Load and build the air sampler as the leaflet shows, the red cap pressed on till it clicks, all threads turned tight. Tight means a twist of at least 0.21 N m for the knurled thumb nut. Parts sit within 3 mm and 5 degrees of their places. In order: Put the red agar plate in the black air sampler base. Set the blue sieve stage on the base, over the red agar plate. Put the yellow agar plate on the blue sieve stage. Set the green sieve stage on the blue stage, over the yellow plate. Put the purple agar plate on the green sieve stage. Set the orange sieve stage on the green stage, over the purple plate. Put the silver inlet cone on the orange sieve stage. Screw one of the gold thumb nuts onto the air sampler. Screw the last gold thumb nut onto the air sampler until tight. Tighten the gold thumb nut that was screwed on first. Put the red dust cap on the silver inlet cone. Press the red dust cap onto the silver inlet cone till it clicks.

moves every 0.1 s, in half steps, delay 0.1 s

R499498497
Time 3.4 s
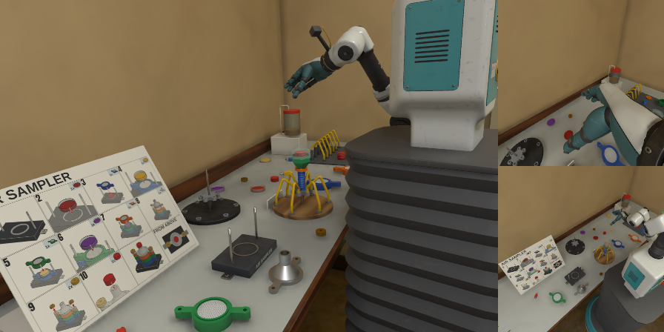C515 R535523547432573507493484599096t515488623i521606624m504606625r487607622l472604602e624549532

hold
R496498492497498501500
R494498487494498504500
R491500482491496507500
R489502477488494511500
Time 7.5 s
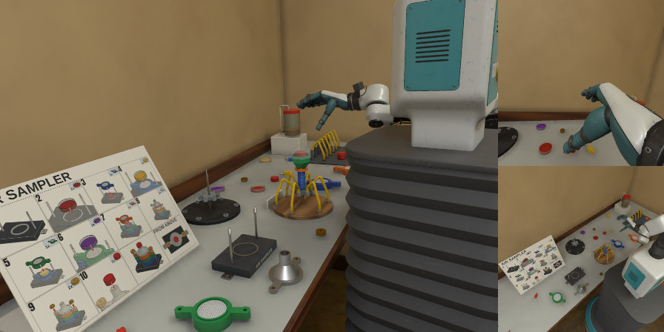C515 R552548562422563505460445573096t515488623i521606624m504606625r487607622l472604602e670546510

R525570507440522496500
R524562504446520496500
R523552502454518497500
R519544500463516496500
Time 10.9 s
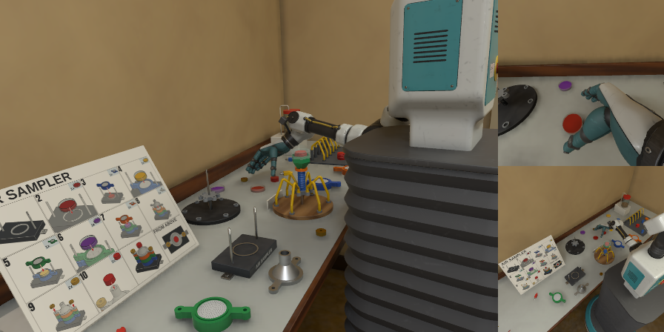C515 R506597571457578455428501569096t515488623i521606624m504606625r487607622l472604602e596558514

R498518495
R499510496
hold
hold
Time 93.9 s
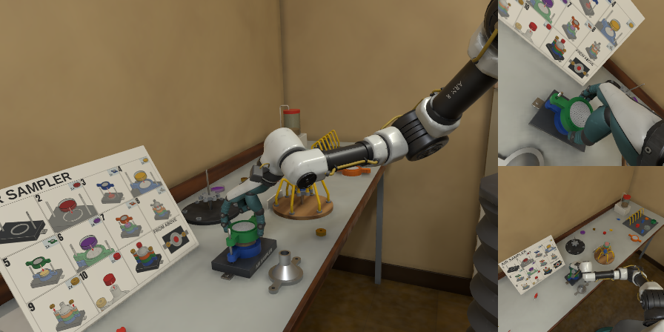C515 R492593448500600500412500547069t514506624i524590625m506590625r490543556l478542551e594544451

R501516498
hold
hold
hold
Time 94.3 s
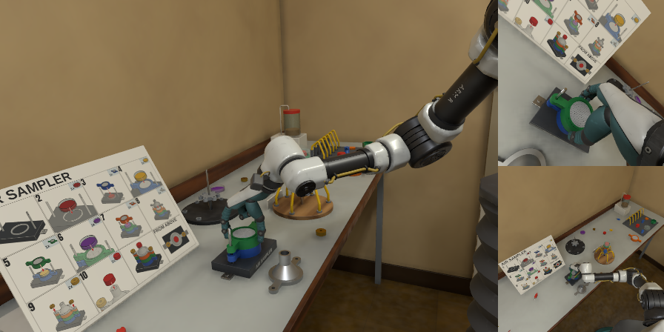C515 R492597448500600500412500547069t514506624i524590625m506590625r490543556l478542551e594547448

R501498498t501512500i499494501m500494500
Rt499500500i500499500m500499500
Rt500498500i500502500m500502500
Rt500496500i500504500m500504500
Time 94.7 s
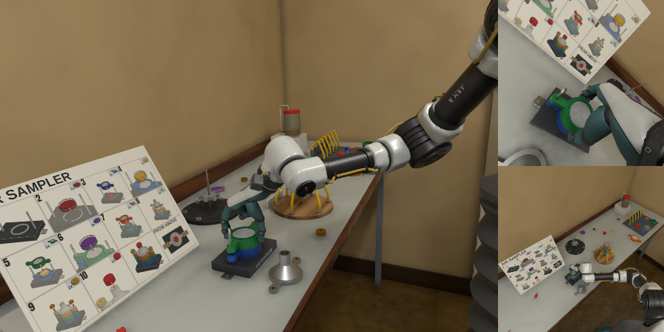C515 R492597448499600500412499547071t514505624i524591625m506591625r490543556l478542551e594547448

Rt500490500i500507500m500509500r500499502l500499501
Rt501490500i500507500r500496503l500499504
Rt501494500i500503500m500503500r500499505l500499503
Rt501499500r500499504l501499506
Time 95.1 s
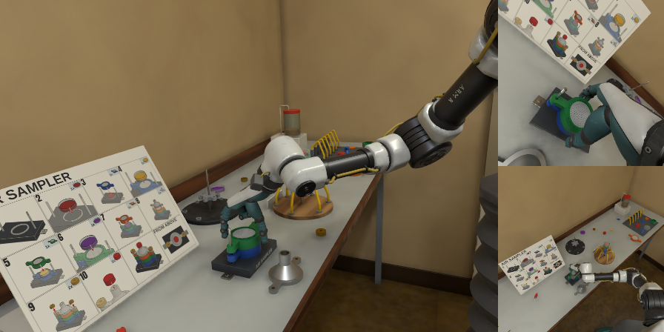C515 R492597448499600500412500547089t514495624i524599625m506600625r490541558l478540554e594547448

R501490498t500501500r499501505l501499504
R501476498t500501500r500499505l501499504
R497454501498502499500r500499504
R490432509497506501500r500500502
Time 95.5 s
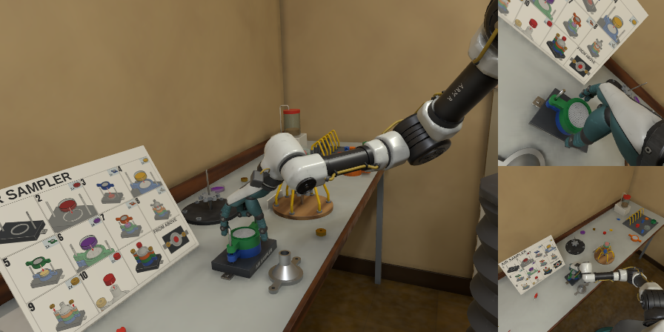C515 R492594448499600500412500547088t515496624i524598625m506598626r490541564l479539559e594546449

R477422524492514504500r500500501
R462422542489524509500
R451426557483534511500
R447428560483536513500
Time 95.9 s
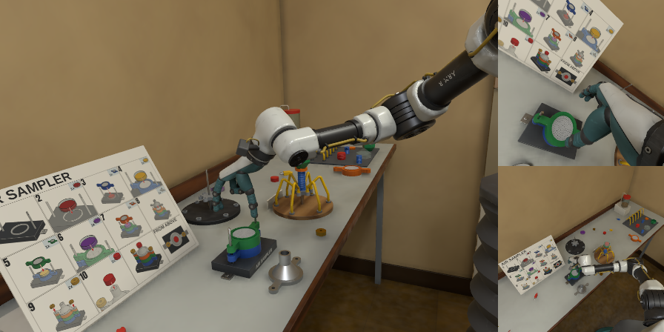C515 R486580454495600494418499557087t515496624i524598625m506598626r490540566l479539559e590533458

R447430560484536516500
R447428560486536516500
R451432557486536516500
R455436552488534515500
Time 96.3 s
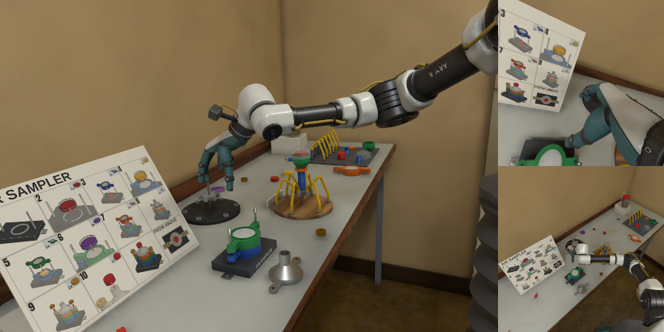C515 R475566466482597486435500576087t515496624i524598625m506598626r490540566l479539559e582527460

R462448542492526512500
R475462529495518509500
R487478514496510505500
R496488505
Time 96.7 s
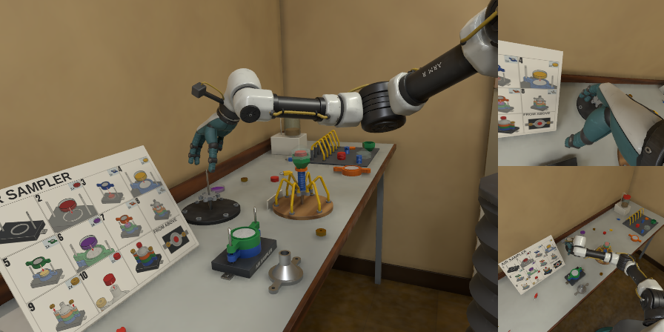C515 R468557474473595483449500586087t515496624i524598625m506598626r490540566l479539559e575528456

hold
hold
hold
B499498501
B497495502
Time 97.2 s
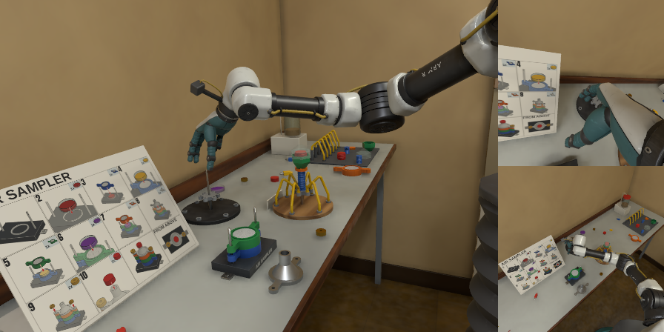C515 R467557475472595483449500586087t515496624i524598625m506598626r490540566l479539559e574528455

B496492504
B494489505
B492485507
B490482508
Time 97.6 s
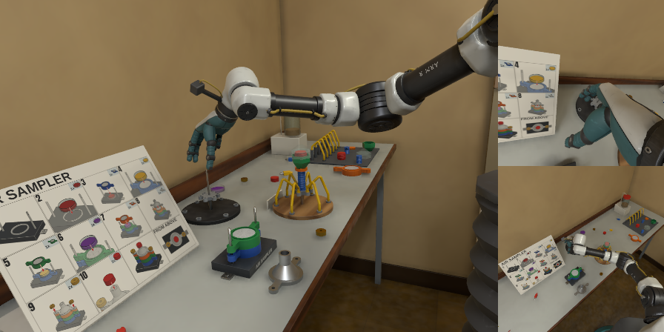C515 R467557477472595483448500586087t515496624i524598625m506598626r490540566l479539559e574528458

B489479510
B488477511
B486474513
B485471513
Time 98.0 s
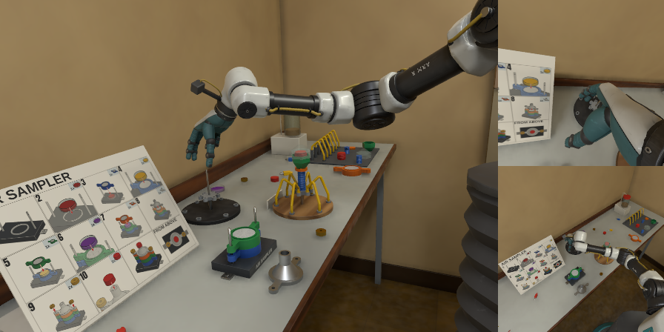C515 R465557483473595482446500584087t515496624i524598625m506598626r490540566l479539559e573528467

B484469514
B483468515
B482465517
R503496499 B482464517
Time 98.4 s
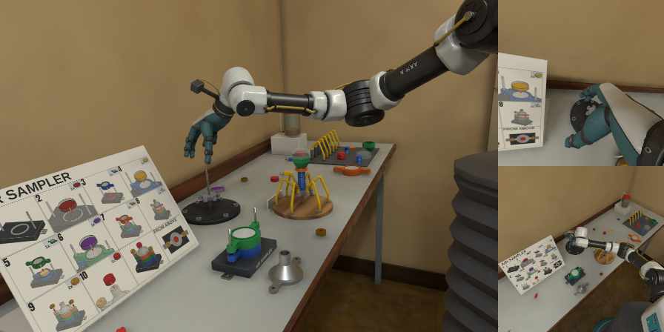C515 R463557491474595481442500581087t515496624i524598625m506598626r490540566l479539559e571528479

B481463517
B480463517
B480463518
B481462518
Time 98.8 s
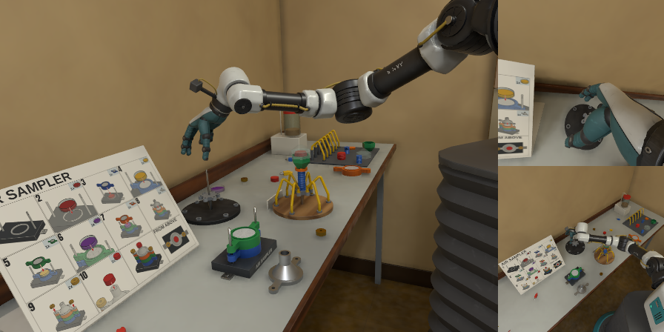C515 R460557500475595479438500578087t515496624i524598625m506598626r490540566l479539559e569528494

B481462518
B481462517
B481463517
B481464517
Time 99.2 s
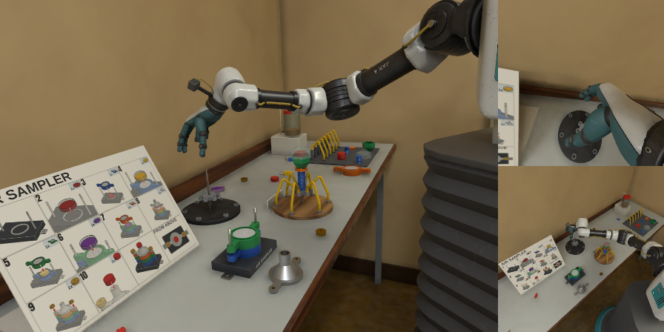C515 R456557509476595478434500575087t515496624i524598625m506598626r490540566l479539559e565528509

B481465517
B482467516
B484469515
B485471513
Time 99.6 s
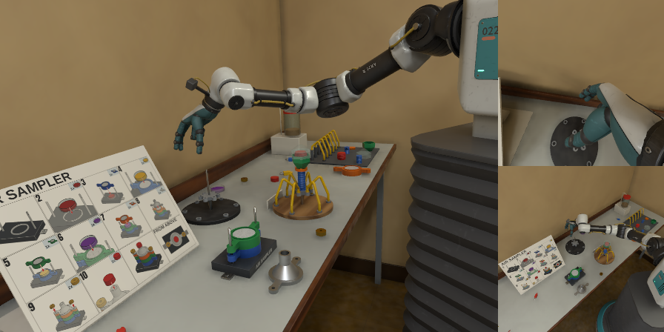C515 R453557518477594477430500571087t515496624i524598625m506598626r490540566l479539559e561528523

B486473512
B488476511
B489479510
B490482509
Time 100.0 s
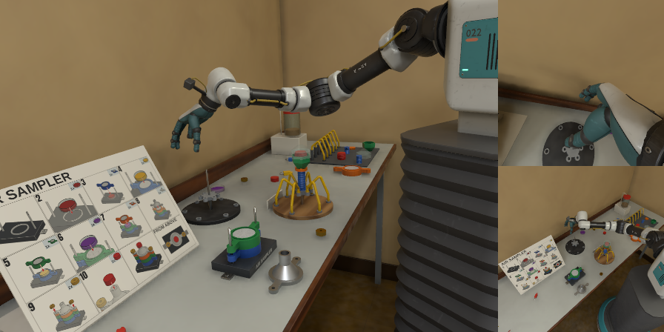C515 R449557524478594476427500569087t515496624i524598625m506598626r490540566l479539559e558528534

B492485508
B494488506
B495491504
B497495502
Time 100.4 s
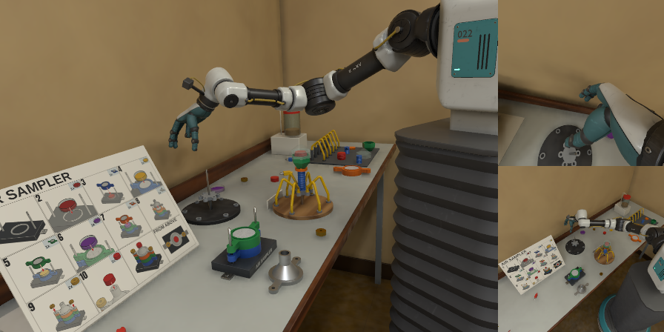C515 R448557527478594475426500567087t515496624i524598625m506598626r490540566l479539559e555528540

hold
hold
hold
hold
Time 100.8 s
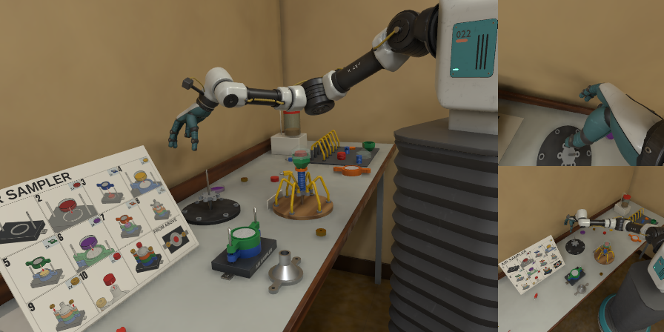C515 R447557527478595476426500567087t515496624i524598625m506598626r490540566l479539559e555528541

hold
hold
Rt500499500i498501500m500493499
Rt500497500i496504500m499472492
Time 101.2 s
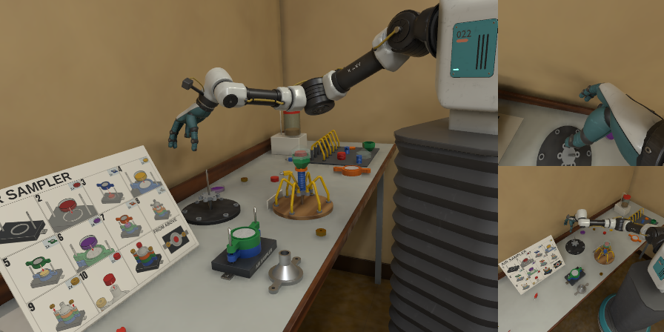C515 R447557527478595475426500567087t515496624i524598625m506598626r490540566l479539559e555528541

Rt500494499i493506499m499452471
Rt500494498i493505498m500455455
Rt500495499m501474462
Rm501492480
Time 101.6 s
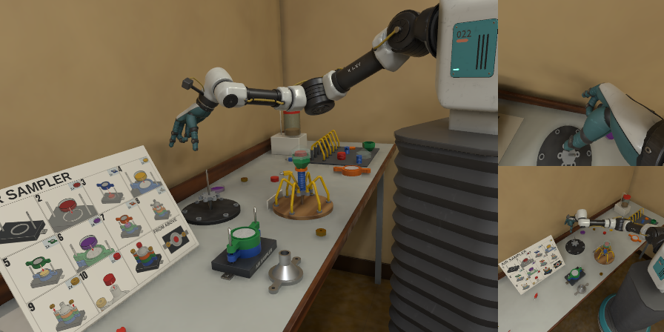C515 R447557527478595476426500567070t515490623i517603625m505547590r490540566l479539559e555528541

R503496499m501498493
Rm500499495
Rm500500496
R505500504500502500500t500516501i499489500
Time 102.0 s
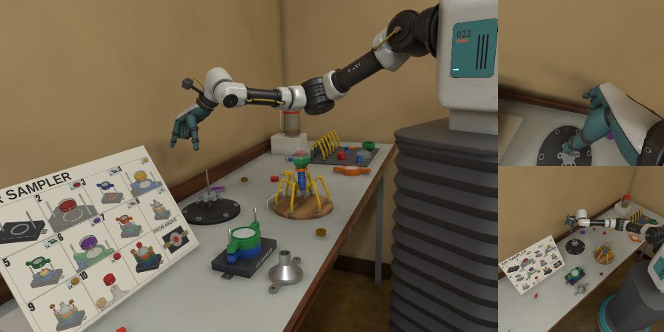C515 R447557527478595475426500567069t515488623i515601625m506543576r490540566l479539559e555528541

R509506511500504500500t500510503i499496501m500500498
R516520529499510502500t500507501i500498500m500500499
R524536548499516502500t500503500i500499499
R530552567497522503500t500504499i500498499
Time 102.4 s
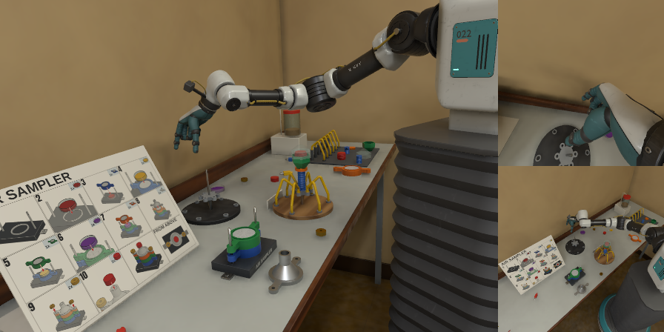C515 R449560531477594476429500570057t515498625i515597626m506543574r490540566l479539559e557526544

R535560578496526505500t500502499i500497499
R539564583495528507500t500503500i500497500
R540566586494530511500t500506501i500492501
R540566586493530514500t501515501i501484501m500500497r500500498l500500498
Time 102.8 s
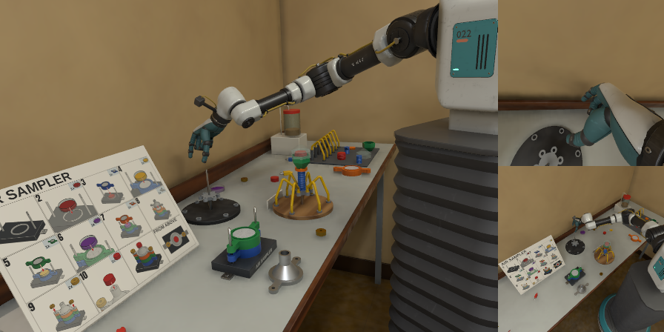C515 R455573547469593479443500582051t515502625i515592625m506543574r490540566l479539559e563516554

R541566584491530520500t500503500i500496500m500500501r499500500l501500500
R541566584488530523500t501508500i501492500m500500498r500500498l500500499
R541564584487528525500t500492499i500509499m500500502r500500502l500500501
R537564572490524522500l500500501
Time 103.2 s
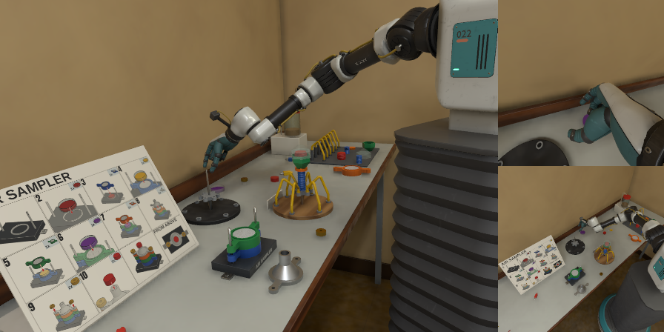C515 R462586564453586480460499592037t516511625i515582626m506544573r490540564l479539558e569513558

R530564553492518518500
R517556529494512511500
R508542513498508506500
R504526501
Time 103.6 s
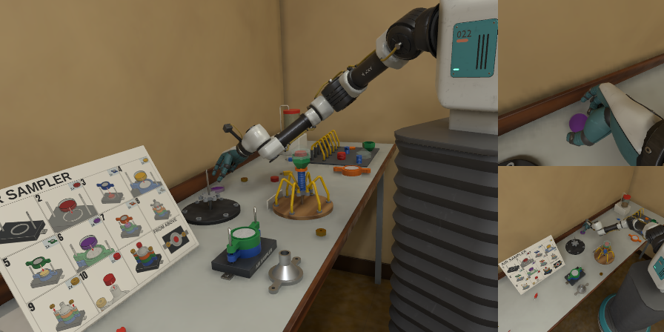C515 R466599574442579482471501596048t516503624i515590625m506543574r490540566l479539560e576528555

R503514497
R501504498
R501500498
hold
